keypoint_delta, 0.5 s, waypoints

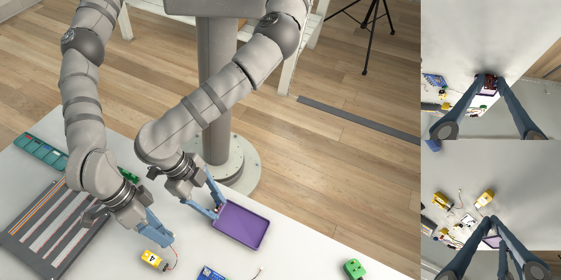R -111 679 236, 46 86 -22, -35 40 85, 0. L 5 695 322, 49 85 -18, 43 -6 90, 29. Camera 724, -1 79 61, 100 1 0

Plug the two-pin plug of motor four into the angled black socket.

L510476503464514468490507518
